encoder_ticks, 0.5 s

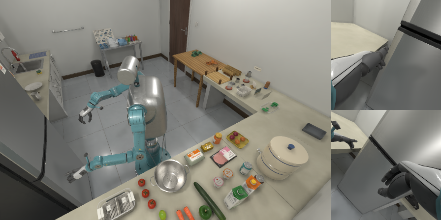R joints 58 16 -57 110 29 -80 37, 490 30 1072, 17 11 -98, 81 55 21, 20, tips 15 29 125, 21 64 125, 4 64 125. L joints 4 12 11 97 12 -36 76, 546 359 906, 73 -47 -50, -49 -87 10, 0, tips 64 -96 80, 23 -80 105, 5 -84 111. Torso joints 382. Base. Camera -73 910 1950, -7 -73 -68, -99 10 -1
2709,2225,1400,3299,2382,1134,2465,20,15,29,125,21,64,125,4,64,125,2088,2189,2173,3153,2180,1639,2917,0,64,-96,80,23,-80,105,5,-84,111,382,0,0,2048

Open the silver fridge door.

2710,2225,1400,3298,2383,1134,2465,20,15,29,125,21,64,126,4,64,125,2151,2190,2223,3140,2137,1618,3120,0,64,-95,79,23,-81,106,5,-84,111,381,0,0,2048
